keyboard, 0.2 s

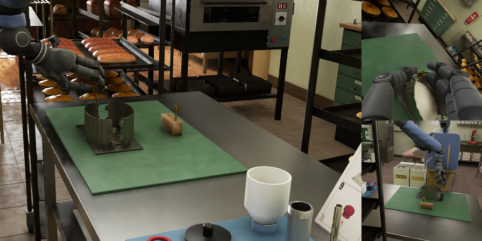R -229 364 1389, 62 55 56, 78 -50 -37, 20, tips 0 -22 177, 15 20 178, -15 20 178. Camera 495, 1 31 95, 100 -4 0

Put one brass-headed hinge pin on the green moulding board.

> a3 r3 s1 i1
